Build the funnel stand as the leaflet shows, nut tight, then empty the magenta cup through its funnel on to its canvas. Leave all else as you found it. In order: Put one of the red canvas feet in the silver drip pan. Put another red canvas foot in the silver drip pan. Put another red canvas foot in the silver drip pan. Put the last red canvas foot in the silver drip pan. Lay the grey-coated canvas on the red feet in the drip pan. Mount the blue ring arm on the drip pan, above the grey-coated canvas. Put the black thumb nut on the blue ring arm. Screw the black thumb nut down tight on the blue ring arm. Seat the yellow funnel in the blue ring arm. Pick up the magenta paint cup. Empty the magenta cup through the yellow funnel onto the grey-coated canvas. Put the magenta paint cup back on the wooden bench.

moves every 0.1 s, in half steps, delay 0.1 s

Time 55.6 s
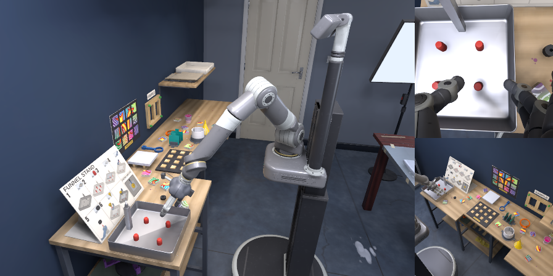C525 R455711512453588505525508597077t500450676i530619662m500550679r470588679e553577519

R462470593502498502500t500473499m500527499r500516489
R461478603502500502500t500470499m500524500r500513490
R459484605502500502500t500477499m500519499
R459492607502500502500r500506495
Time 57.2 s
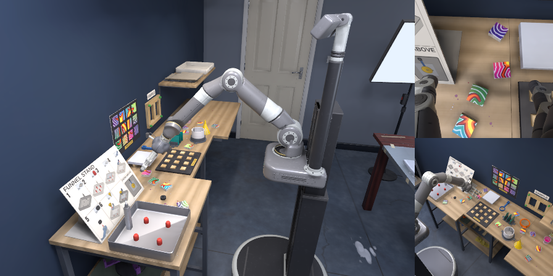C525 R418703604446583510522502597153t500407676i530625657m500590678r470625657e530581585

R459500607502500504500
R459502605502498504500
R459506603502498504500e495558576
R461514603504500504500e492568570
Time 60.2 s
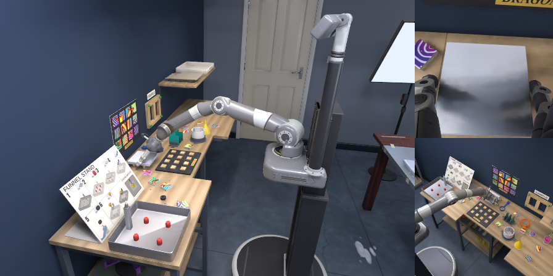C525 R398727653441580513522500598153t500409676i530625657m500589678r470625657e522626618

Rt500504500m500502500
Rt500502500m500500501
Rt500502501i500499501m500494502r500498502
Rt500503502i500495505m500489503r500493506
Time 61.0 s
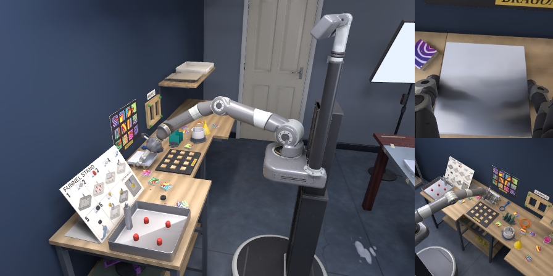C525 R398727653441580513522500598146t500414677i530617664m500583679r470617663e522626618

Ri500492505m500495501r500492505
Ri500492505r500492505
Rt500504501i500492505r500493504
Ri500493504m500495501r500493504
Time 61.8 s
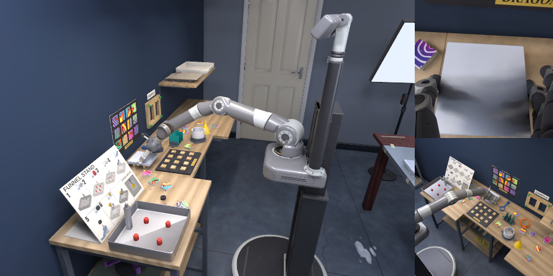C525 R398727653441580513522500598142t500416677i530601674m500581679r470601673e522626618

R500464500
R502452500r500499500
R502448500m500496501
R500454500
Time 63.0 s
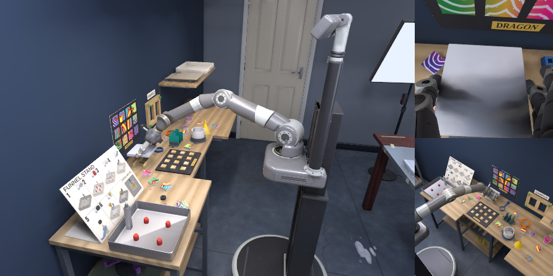C525 R398712653441580513522500598141t500416677i530601674m500581679r470600674e524615618

R502442496
R503422492
R503402486e521444492
R506392480m500496501
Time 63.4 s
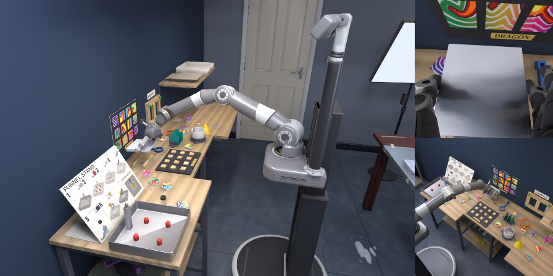C525 R398701652441580513522500598141t500416677i530601674m500580679r470600674e526608616

R509390471
R510392459
R515402445
R518412433
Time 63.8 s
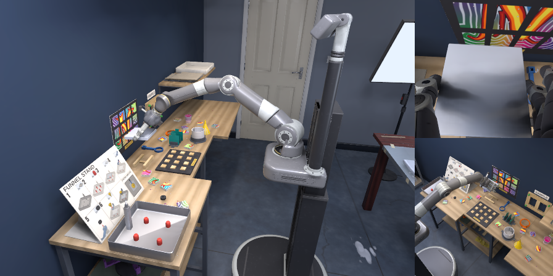C525 R400677645441580513522500598141t500416677i530601674m500580679r470600674e532593611

R521426420
R524442408
R527460398e531446448
R527472394e529452448
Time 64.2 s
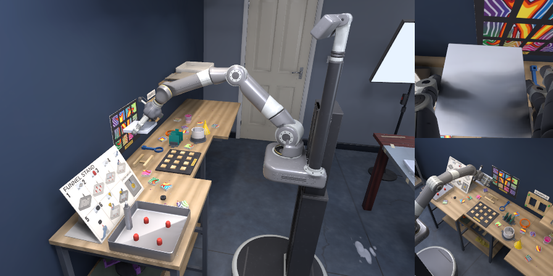C525 R405660628441580513522500598141t500416677i530601674m500580679r470600674e539578601

R528484390
R528492388
R530498388
R532498388
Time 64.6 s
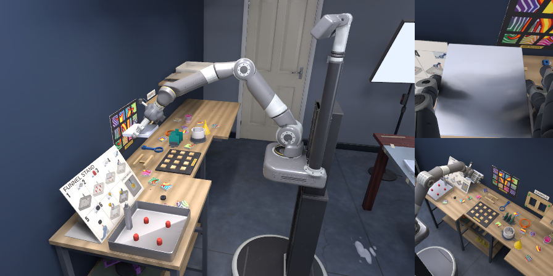C525 R411656604441580513522500598141t500416677i530601674m500580679r470600674e545568588

R530498388
R530500388
R530500388
R530498390e518486453
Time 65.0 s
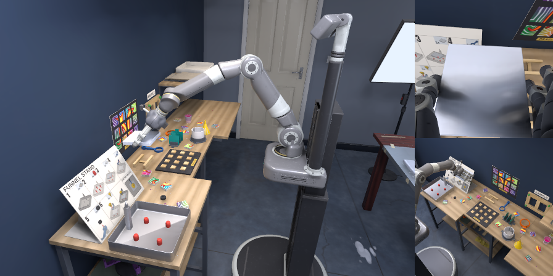C525 R418656579441580513522500598141t500416677i530601674m500580679r470600674e550562574

R530498388e516490455
R530500388e514494453
R530502386
R530500388
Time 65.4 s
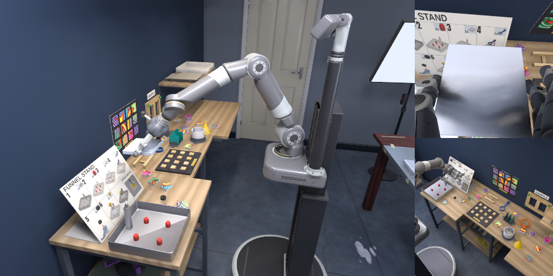C525 R425656554441580513522500598141t500416677i530601674m500580679r470600674e554560563

R530504390
R530512390
R527524394
R527536398
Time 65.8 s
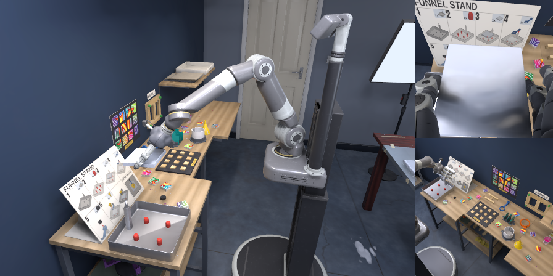C525 R432657529441580513522500598141t500416677i530601674m500580679r470600674e556560552

R526554410
R521570418
R518586431
R515594443e472538451
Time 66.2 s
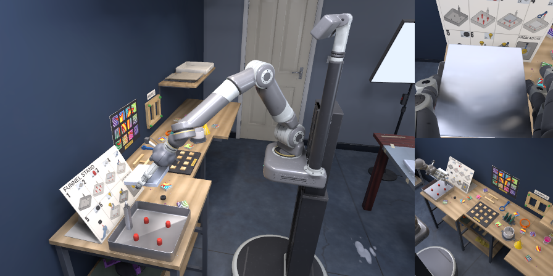C525 R437669508442580513522500598141t500416677i530601674m500580679r470600674e553565540

R514602457
R509606469
R508598479e492550427
R505586486m500496501e509552415
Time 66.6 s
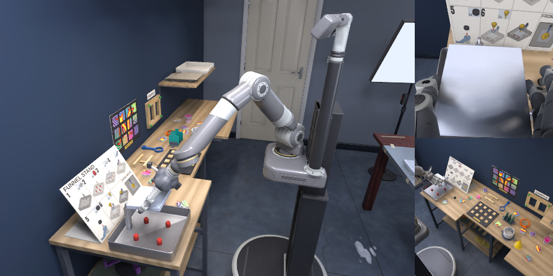C525 R440692498442580514522500597141t500416677i530601674m500580679r470600674e547575528

R505578488e513554419
R503578492e508558428
R500574496e505558440
R500554498e503544460
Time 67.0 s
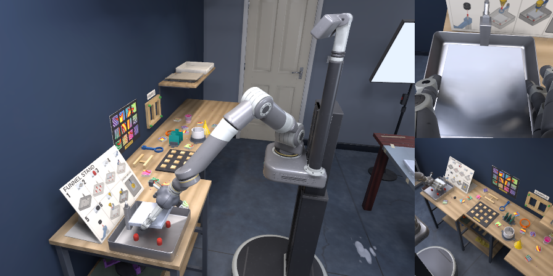C525 R441711495442580513522500598140t500416677i530601674m500580679r470600674e549588511

R502532500e504526476
R502512502
hold
hold
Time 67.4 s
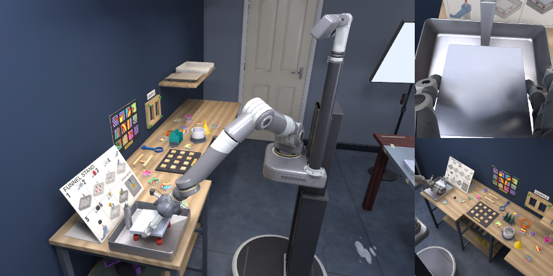C525 R441719495441580513522500598140t500416677i530601674m500580679r470600674e549594505

hold
hold
R502504500
R502512500
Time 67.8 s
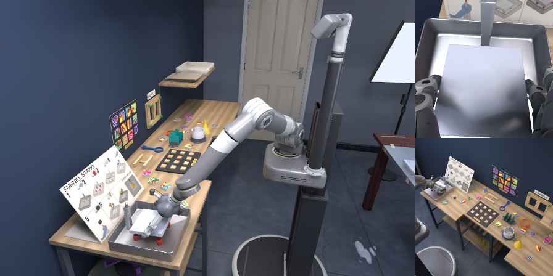C525 R441719495441580513522500598140t500416677i530601674m500580679r470600674e549594505

R500518502e501516486
R500522502e501520484
R500522500e501520486
R502520500e501520486
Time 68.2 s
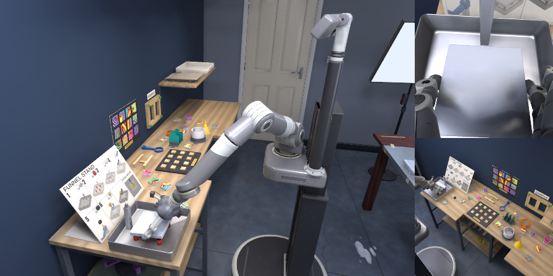C525 R441723495442580513522500598140t500416677i530601674m500580679r470600674e549598502

R500512500e503514488
R500506500e503508492
hold
hold
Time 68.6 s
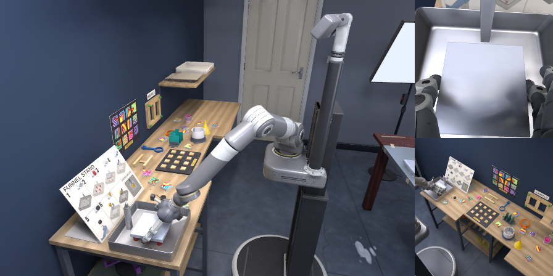C525 R441726495441580513522500598140t500416677i530601674m500580679r470600674e550601500

R500502500t500502500m500497501
Rt500501500m500499500
Rt500499500m500501500
Rt500497500m500502500
Rt500496501m500503501
Rm500504501
Rm500503500
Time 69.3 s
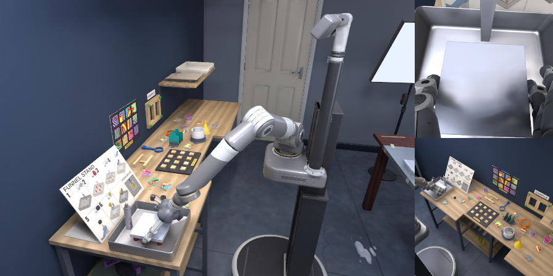C525 R441727495441580513522500598149t500412677i530601674m500584679r470600674e549601500

hold
hold
Rt500502500
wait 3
Rt500500501m500499501
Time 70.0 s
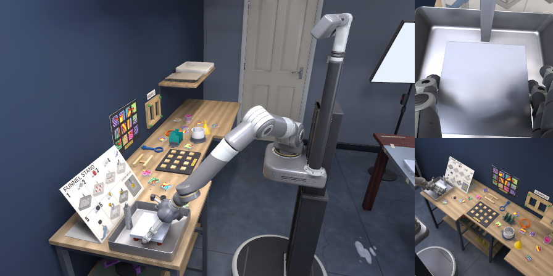C525 R441727495441580513522500598151t500413678i530601674m500586679r470600674e549601500

hold
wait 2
R500492502
R500482502t500502500m500498500
R500466500m500498500e512480505
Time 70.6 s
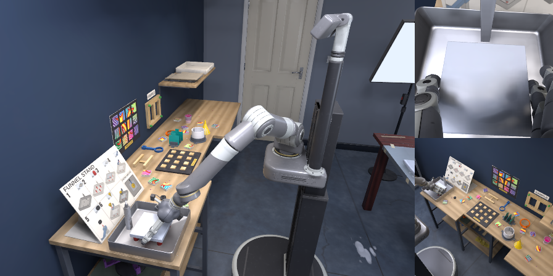C525 R441726495441580513522500598152t500412678i530601674m500587679r470600674e550600500

R502450500e518470506
R504432500t500498500i500503498m500503500r500503498e525458510
R510422505t500496499i500513492m500505499r500513492e531450515
R525426512t500496498i500516490r500519489
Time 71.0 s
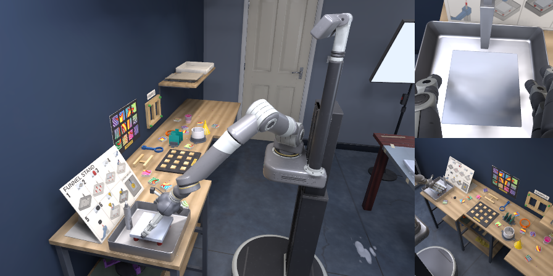C525 R441715495441580513522500598150t500413678i530601673m500586679r470600673e554593502

R541434518t500497498i500515490m500502499r500517489
R552450525i500512491m500502499r500511492e553450511
R556466525t500498499i500508493r500505496e554462503
R546480520
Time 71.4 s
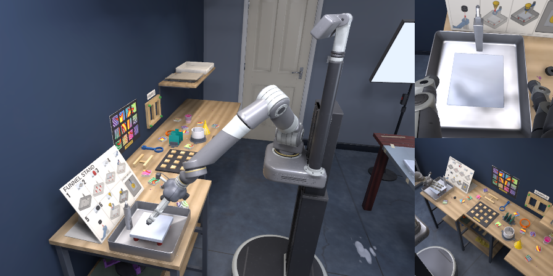C525 R450701499441580513522500598153t500409676i530619662m500590678r470619662e564581506

R531490515t500499500i500503498r500504496
R515498509
Rr500504496
R500500500
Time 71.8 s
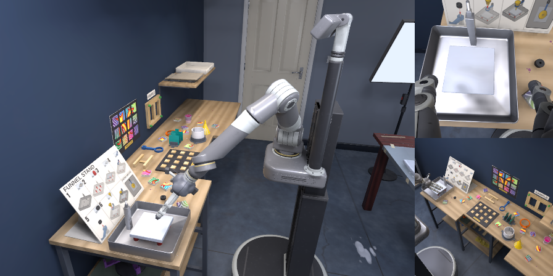C525 R457698502441580513522500598153t500407676i530625657m500590678r470621660e570577506

hold
hold
B500500495
B500500487
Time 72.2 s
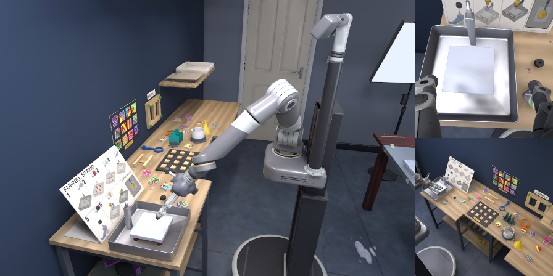C525 R457698502441580513522500598153t500407676i530625657m500590678r470621660e570577506

B500500477
R498500504 B500500468
B500500459
B500500452
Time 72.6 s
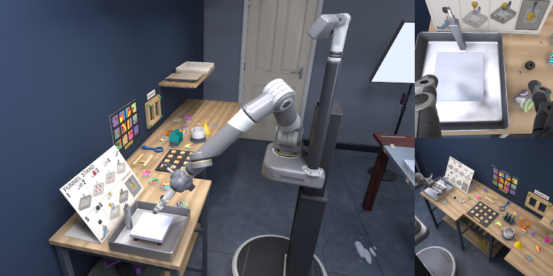C525 R453698513442580517528500596153t500407676i530625657m500590678r470621660e567577509

B500500445
R500498502 B500500439
B500500433
B500500429
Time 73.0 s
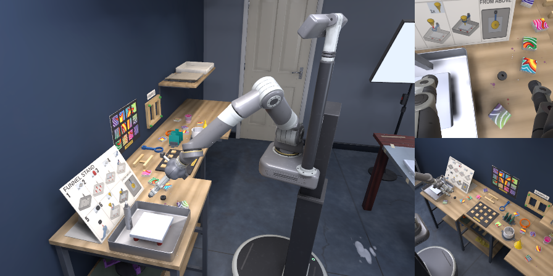C525 R447698541446580526544500590153t500407676i530625657m500590678r470621660e558577519

R502500502 B500500425
B500500422
B500500421
B500500421
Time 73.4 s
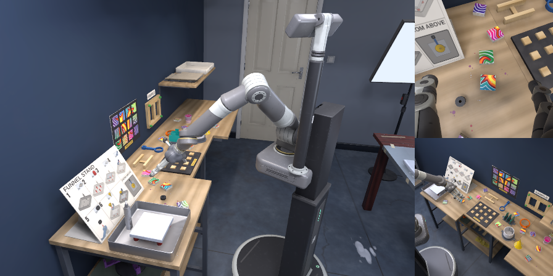C525 R446698581454580538563500577153t500407676i530625657m500590678r470621660e549577534

R500500500 B500500422
B500500424
B500500427
B500500431
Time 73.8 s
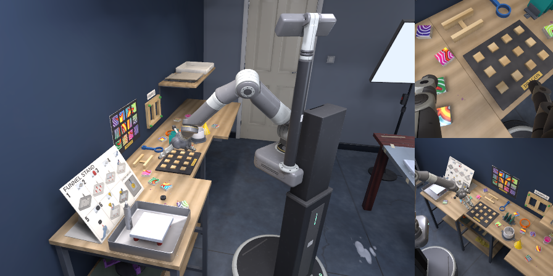C525 R455698623464580548580500560153t500407676i530625657m500590678r470621660e543577552

B500500435
B500500442
B500500449
R500500498r500505496 B500500457
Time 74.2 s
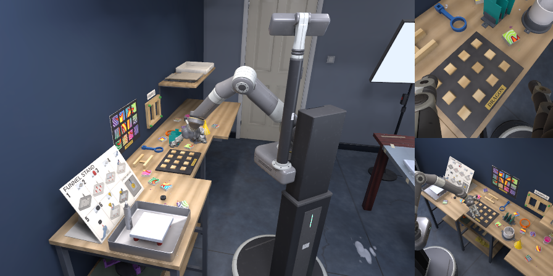C525 R470698654475580554591500542153t500407676i530625657m500590678r470621660e542577567

B500500465
R498500498r500502498 B500500474
B500500483
R498498496 B500500491
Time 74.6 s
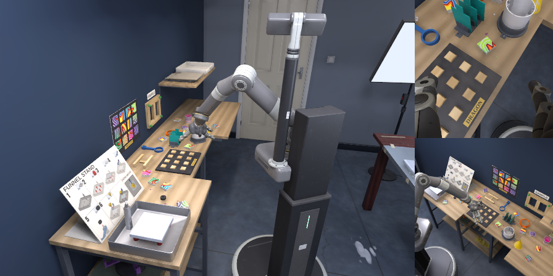C525 R481698670481580557595500532153t500407676i530625657m500590678r470625657e543577575

B504500498
B514500501
B526500501
B537500500
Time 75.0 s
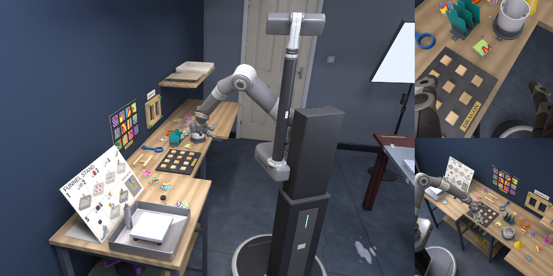C525 R481697674481580557595500531153t500407676i530625657m500590678r470624657e542577579

B546500500
B554500500
B560500500
R500502504 B562500500
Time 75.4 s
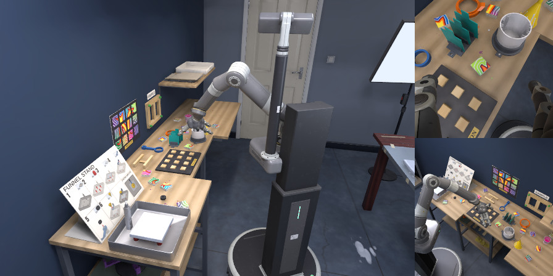C525 R476697693482580557595500531153t500407676i530625657m500590678r470624657e537577597

B562500500
B560500500
B556500500
B548500500
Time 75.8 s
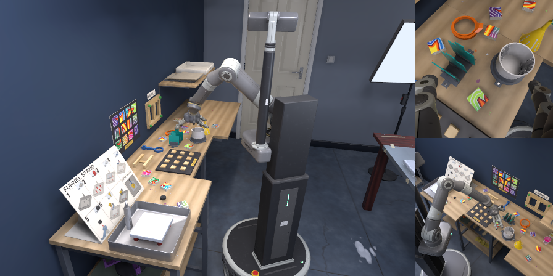C525 R468698720482580557595500531153t500407676i530625657m500590678r470624657e529577624

B539500500
B529500500
B517500500
hold
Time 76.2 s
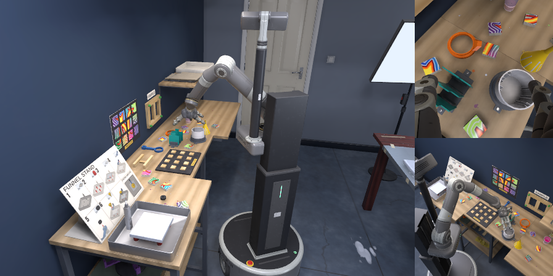C525 R463698738482580557595500531153t500407676i530625657m500590678r470624657e524577642

hold
hold
hold
R488498497500496500500t500502500m500498500
